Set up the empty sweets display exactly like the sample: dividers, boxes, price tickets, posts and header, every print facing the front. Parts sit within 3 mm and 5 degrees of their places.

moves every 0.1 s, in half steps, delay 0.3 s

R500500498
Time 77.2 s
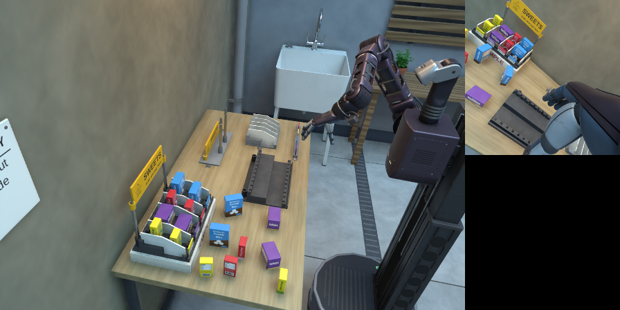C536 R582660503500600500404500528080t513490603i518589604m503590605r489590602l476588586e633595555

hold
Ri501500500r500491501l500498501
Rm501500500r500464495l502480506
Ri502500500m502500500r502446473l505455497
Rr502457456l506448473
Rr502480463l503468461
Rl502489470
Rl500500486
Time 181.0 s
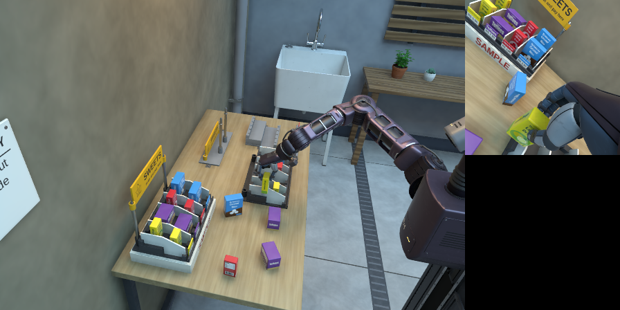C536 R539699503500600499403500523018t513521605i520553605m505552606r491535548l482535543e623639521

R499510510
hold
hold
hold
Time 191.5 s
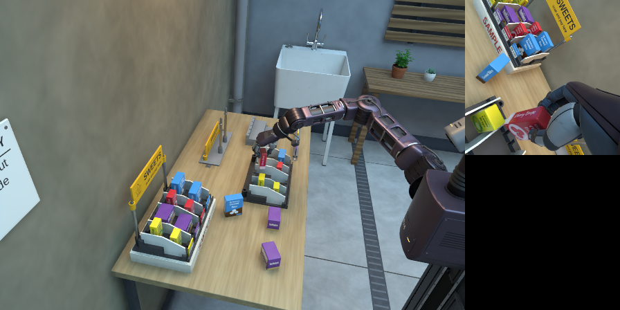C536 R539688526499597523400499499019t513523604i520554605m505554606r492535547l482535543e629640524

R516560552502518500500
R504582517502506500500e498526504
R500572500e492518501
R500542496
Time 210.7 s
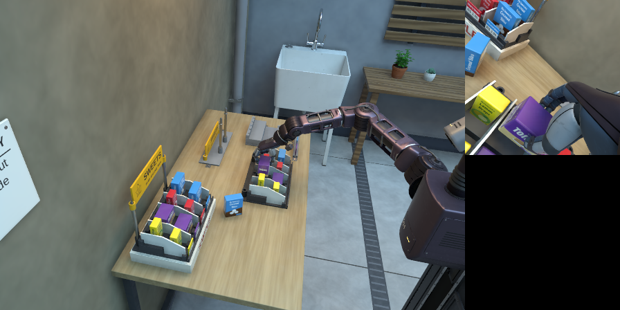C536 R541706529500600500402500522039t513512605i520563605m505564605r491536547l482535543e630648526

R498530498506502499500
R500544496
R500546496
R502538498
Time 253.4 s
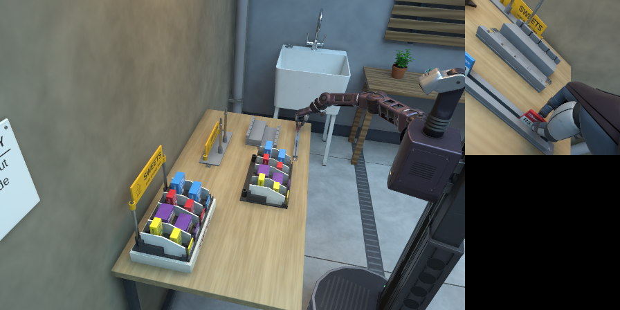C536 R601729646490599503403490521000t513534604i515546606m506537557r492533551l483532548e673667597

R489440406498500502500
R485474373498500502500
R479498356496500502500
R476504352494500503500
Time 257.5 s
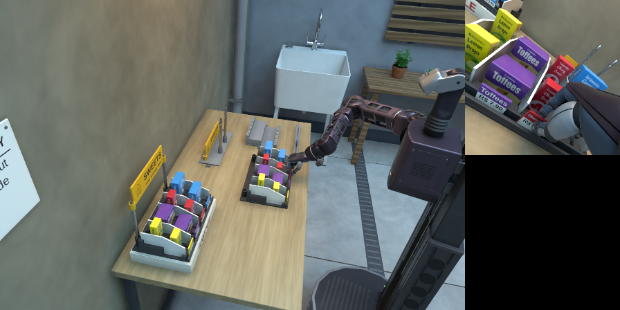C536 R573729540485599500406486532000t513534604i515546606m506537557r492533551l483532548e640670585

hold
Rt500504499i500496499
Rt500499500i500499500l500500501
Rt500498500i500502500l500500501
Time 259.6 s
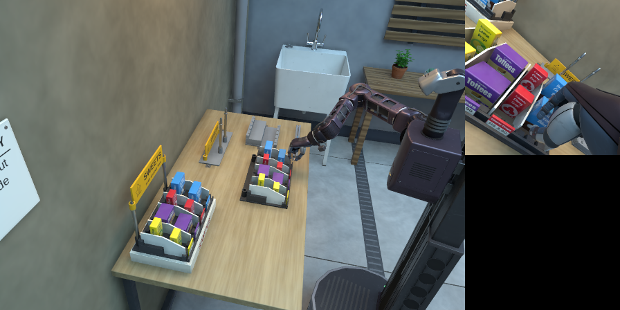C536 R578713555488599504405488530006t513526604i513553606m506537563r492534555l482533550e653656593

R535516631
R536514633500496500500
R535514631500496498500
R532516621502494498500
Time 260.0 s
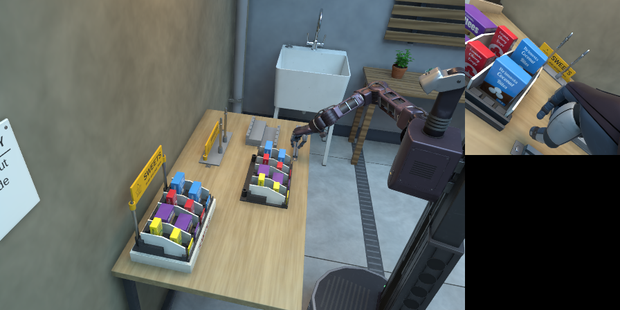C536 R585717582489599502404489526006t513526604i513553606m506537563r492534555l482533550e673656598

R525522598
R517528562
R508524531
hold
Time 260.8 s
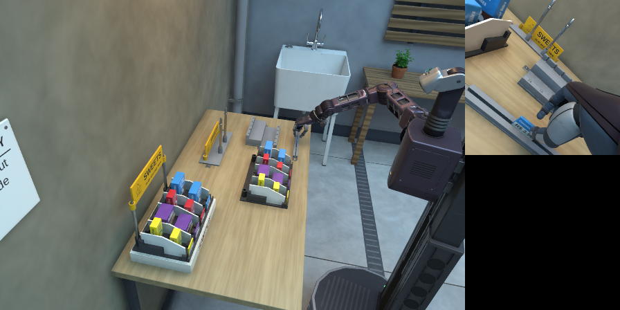C536 R593724612490599502403490523006t513526604i513553606m506537563r492534555l482533550e681657598

R500500496
R501500494
hold
R500498496500498500500
hold
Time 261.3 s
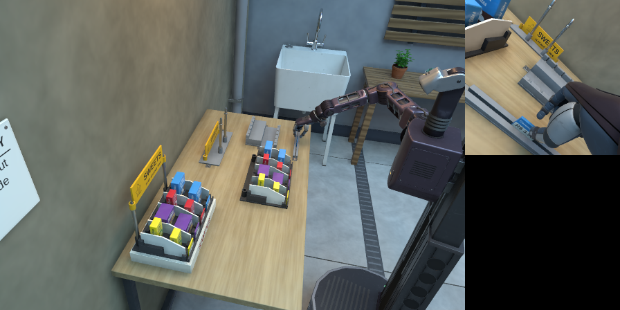C536 R593724611490599502403490523006t513526604i513553606m506537563r492534555l482533550e681657598

R500498498500500500500
R500500498t500504500i500495500
R498512498
R498524500500500502500t500504500i500494500
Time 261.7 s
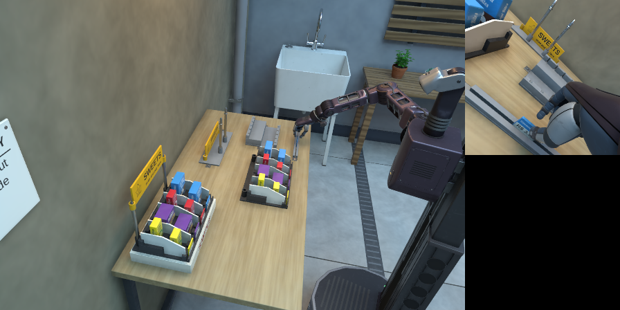C536 R593724611490599502403490522006t513526604i513553606m506537563r492534555l482533550e681657598

R500528500t500504500i501494500
R500524500t500504500i501494499e488496501
R500514498t500504500e486490500
Rt500502499i500496498
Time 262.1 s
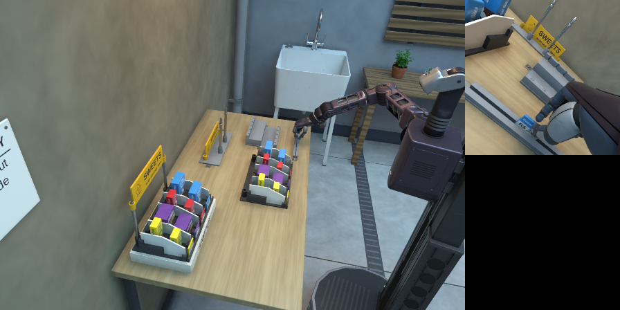C536 R593728611489599502403489522000t513531604i513547606m506537563r492534555l482533550e680658598

Rt501507497i501492497m500500498r500500498l500500498
Rm500500497
Rr500500497l501500498
Rt501507498m500500497l501500498
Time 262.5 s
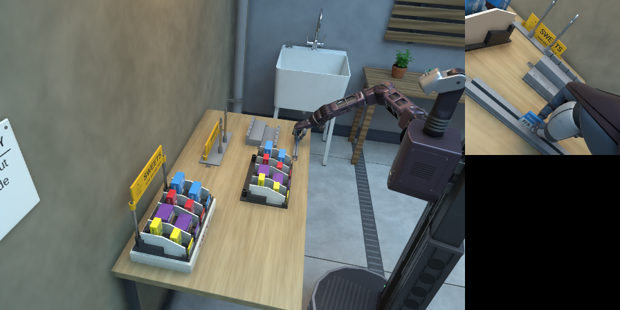C536 R593730612489599502403489522000t512531604i514544605m506537562r492534555l482533550e678657598

Rm500500497r500500498
Rl501499500
hold
hold
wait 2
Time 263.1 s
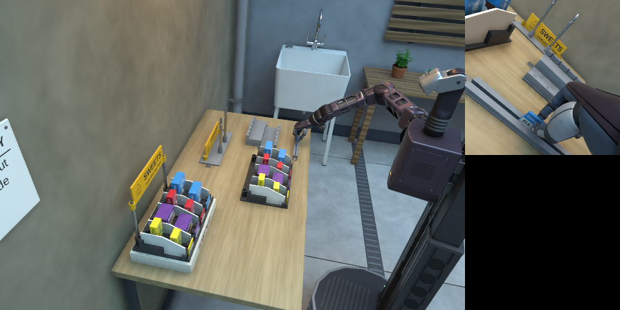C536 R593730612489599502403489522000t513532604i514544605m506537557r492533552l483532548e678657598

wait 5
R500478498
R500452496
R501422490
R501410476
R496440435498500502500
R489482392496500503500
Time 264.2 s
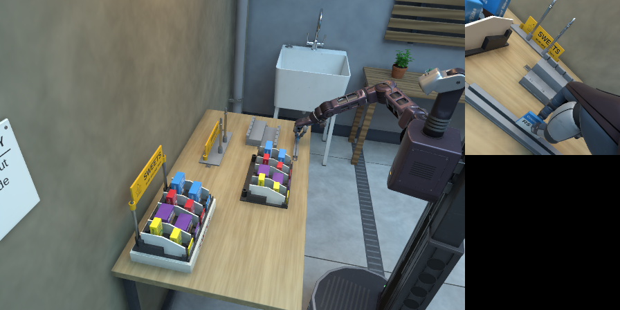C536 R593721611489599502403489522000t513532604i514544605m506537557r492533552l483532548e681654598

R482510367493500505500
R476514364493500505500e460512499
R470514367491500505500
R463514371491498505500
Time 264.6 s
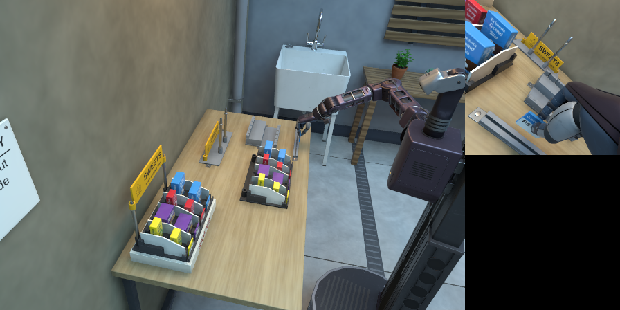C536 R591715593487599500403488523000t513532604i514544605m506537557r492533552l483532548e682654598

R458514378493498505500
R458514394494500503500e419520484
R470522428
R484530462498500502500
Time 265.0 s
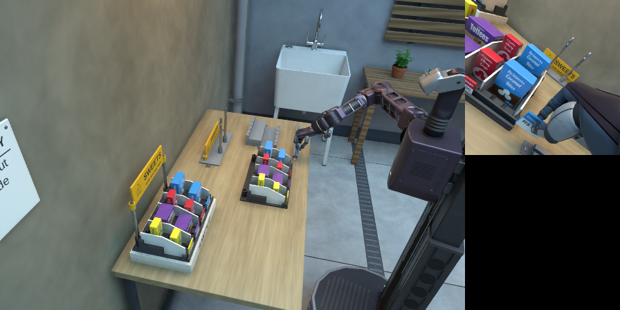C536 R583718567484599495404485523000t513532604i514544605m506537557r492533552l483532548e669658597

R495522487
hold
R500500498
hold
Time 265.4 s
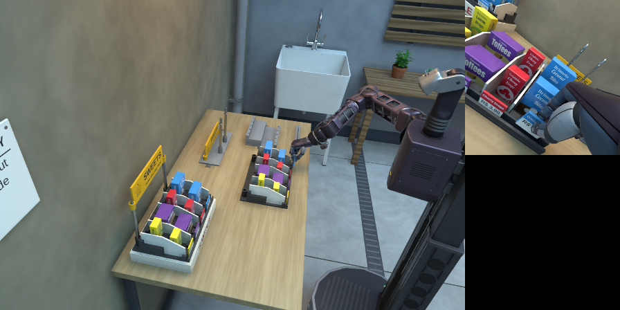C536 R579723557483598493404485523000t513532604i514544605m506537557r492533552l483532548e660662595

hold
R496506502496500498500
R489510505492498497500
R490512503492498497500
R492510501496500500500
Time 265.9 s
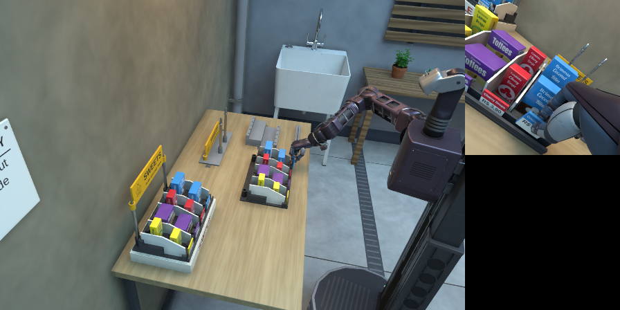C536 R579723558483598492404485523000t513532604i514544605m506537557r492533552l483532548e660662595

R496510498500502500500
R498510498502504500500
R499512494506506499500
R499514492513508495500
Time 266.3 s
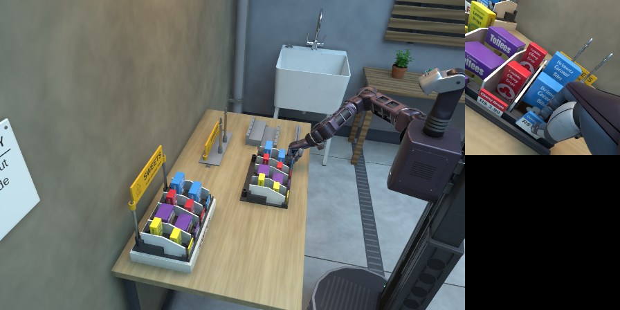C536 R577726558484598489404487524000t513532604i514544605m506537557r492533552l483532548e659663595

R497512490519506494500
R497510490521502496500
R499506492514500498500
hold
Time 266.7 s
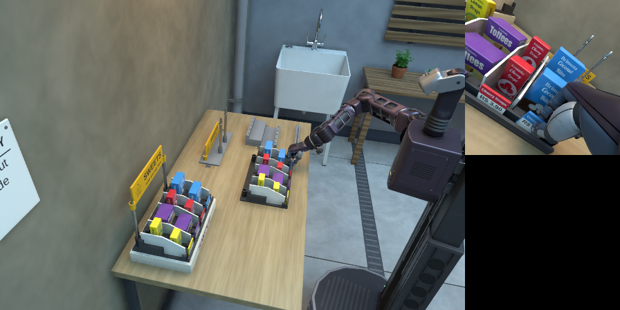C536 R577728558486599497404488527000t513532604i514544605m506537557r492533552l483532548e655665593

R500500498
hold
hold
hold
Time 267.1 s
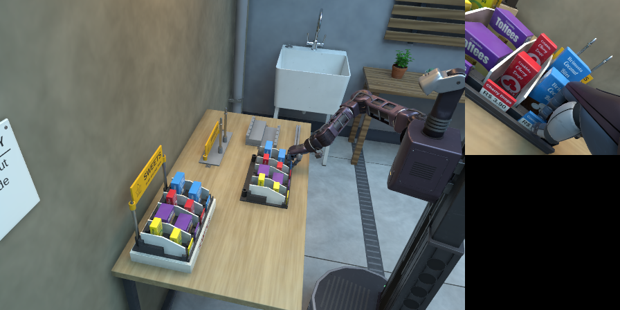C536 R576729557487599503404487526000t513532604i514544605m506537557r492533552l483532548e652665592

hold
R500502500
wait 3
Rt501504499i501496499
Rt500499500i500500501
Rt500498500i500502500
Rt500496500i499504500
Rt500496500i499505500
Ri499504500
Rt500499500i500504500m500500502r500500502l500500501
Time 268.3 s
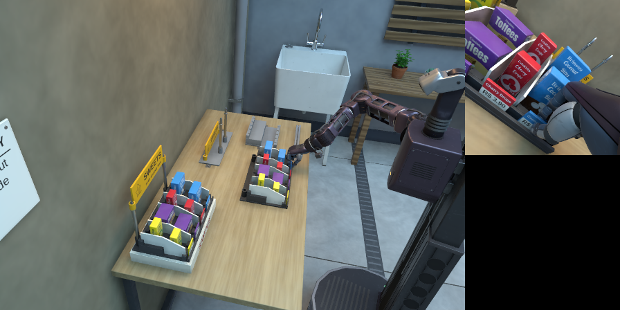C536 R576729557487599503404487526000t513530604i514545606m506537557r492533552l483532548e653665592

Ri500503500m500499503
Rm500500504l499501502
Rm500500502r500500502l500500501
R502498496m500500502l500500501
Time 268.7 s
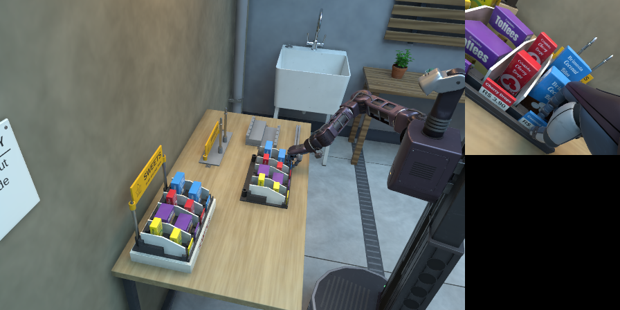C536 R576730557487599503404487526004t513527604i513550605m506537558r492533553l483532548e653665592

R504498497l500500501
R504486497
R502468498
R500442498e503460504
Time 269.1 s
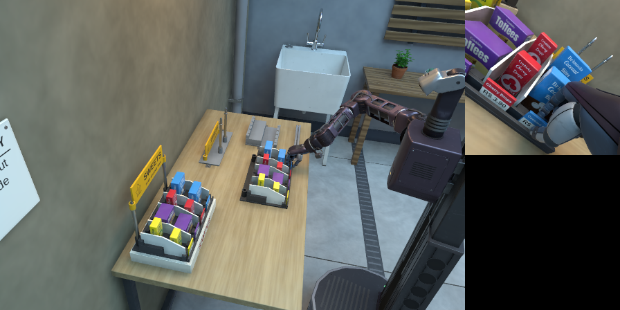C536 R577729557487599503404487526004t513527604i513552606m506536562r492533555l482532550e653665592

R500418498e507444507
R500402498
R500392498
R500400498
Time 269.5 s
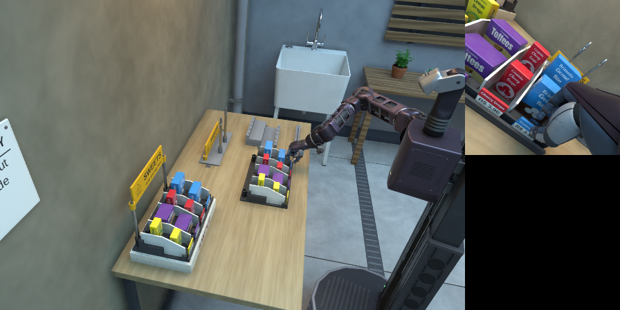C536 R577719557487599503404487526004t513527604i513552606m506536562r492533555l482533550e654658593

R500424498
R500454496
hold
R500496498
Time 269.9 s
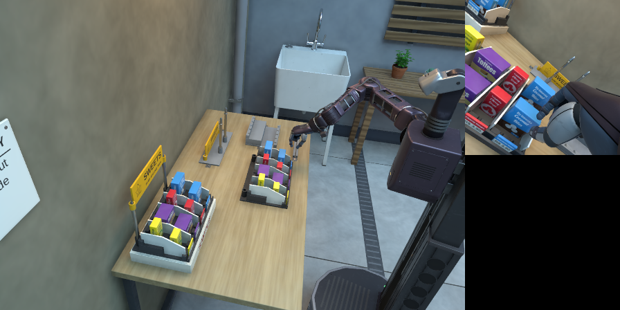C536 R577700557487599503404487526004t513527604i513552606m506536562r492533555l482533550e656648594

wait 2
Ri500501500
Rt500496501i500506501m499500504
Rt500485502i500518502m499505519
Rt500472501i502527501m498523537
Rt500469498i505528498m498542536
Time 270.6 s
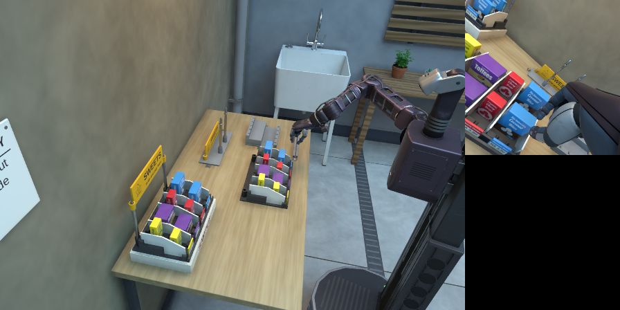C536 R577698557487599503404487526005t513527604i513552606m506536562r492533555l482533550e657647593

Rt500476497i505520496m499542523
Ri505510497m502530507
Rm502518501
hold
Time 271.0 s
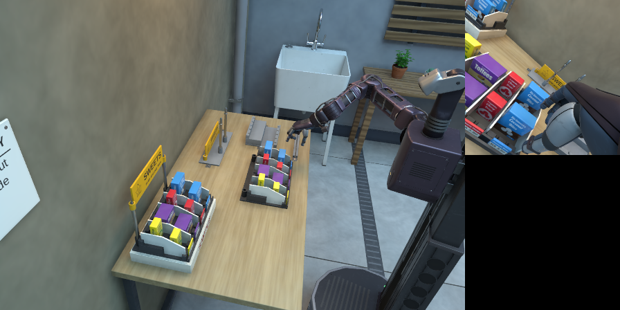C536 R577698557487599503404487526062t512498605i516582606m503565602r492533555l482533550e657647593

hold
B502499502
B511496509
B525492521
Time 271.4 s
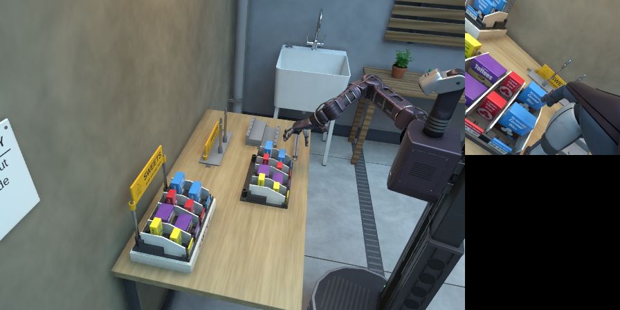C536 R577698557487599503404487526080t512490603i520585606m505589605r492533555l482533550e657647593

B538488532
B549485541
R492504501 B555483546
B557483548
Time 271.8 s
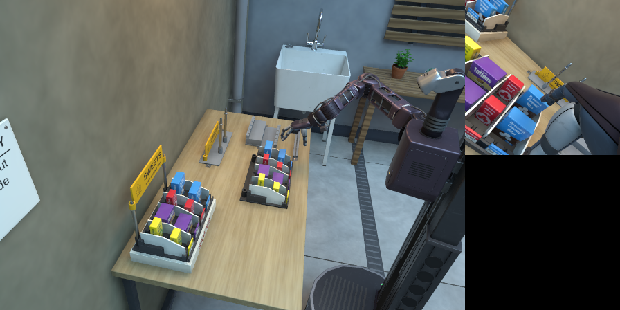C536 R570697557487599503403486522080t512489603i520585606m505590605r492533555l482533550e643647599

B554484545
B546486539
B536488530
B522493519
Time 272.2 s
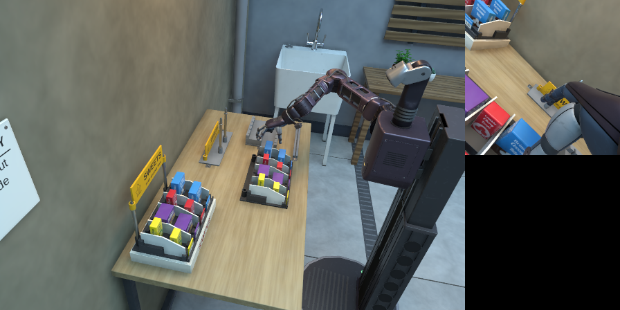C536 R541698559487599501401487509080t512489603i520585606m505590605r492533555l482533550e609647609

hold
hold
hold
hold
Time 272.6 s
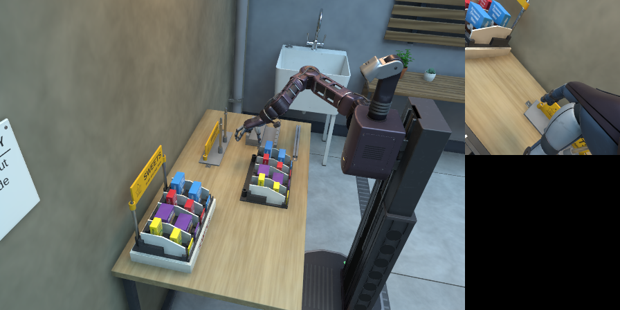C536 R524698558487599500401487501080t512489603i520585606m505590605r492533555l482533550e593647613

hold
hold
hold
hold
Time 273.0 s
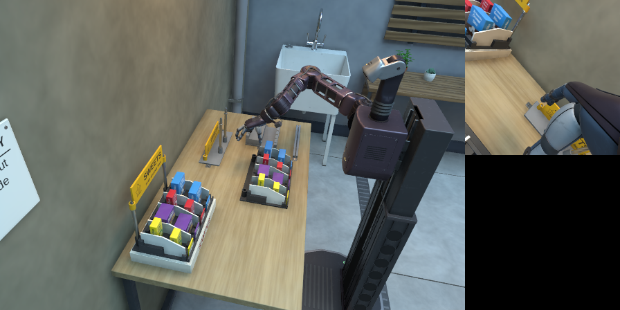C536 R526697558487599500401487501080t512489603i520585606m505590605r492533555l482533550e593647613

R491484509500502500500t500513501i500494500m500491500
R475468525502506498500t500516501i500490500m500488500
R452458547502510498500t500514501m500488500
R436456565504514497500t500512500i500492499m500488500
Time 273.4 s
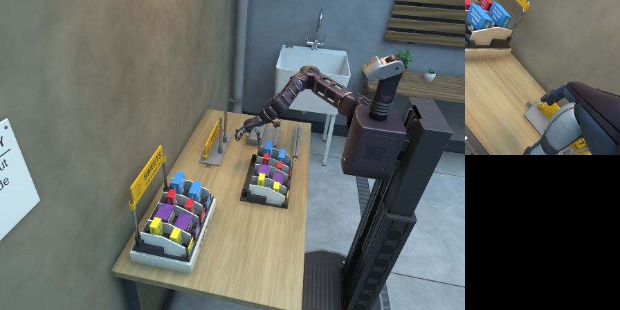C536 R525697558487599500401487501080t512490603i520585606m505590605r492533555l482533550e593647613

R422458579504516497500t500513500i500490500m500488500
R417460585504516497500t500512500i500489500m500488500e480480481
R420468581504516497500t500504500i500489500m500489500
R427476574504516497500t500503500i500495500m500495500
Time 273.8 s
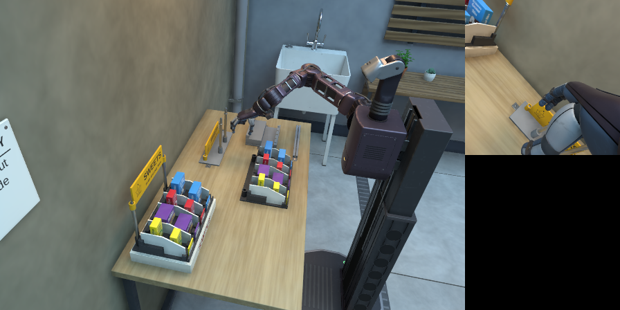C536 R515689569489599502401489509052t513508605i520573605m505574605r492533555l482533550e592643611

R445492556504512497500t500500499i500499500m500499500
R463504536504508498500t500506499i500497499m500498499r500501499l500500499
R484506516t500501500i500498500r500501500l501500500
Rt500505499i500496499m500496499r500500499l500500499
